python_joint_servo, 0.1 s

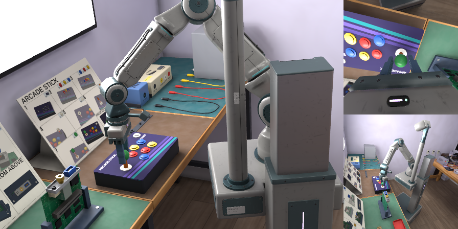R joints -55 37 41 107 -32 49 30, 99 490 100, 1 0 -100, -99 14 -1, 43. Torso joints 494. Base. Camera -1238 284 867, 90 3 -43, -1 -100 -9
arm.servo_j([-0.959, 0.641, 0.711, 1.862, -0.558, 0.848, 0.525])
arm.gripper.move(0.043)
torso.move(0.494)
base.move(0.000, 0.000, 0.000)

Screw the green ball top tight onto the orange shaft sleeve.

arm.servo_j([-0.877, 0.686, 0.831, 1.867, -0.660, 0.883, 0.066])
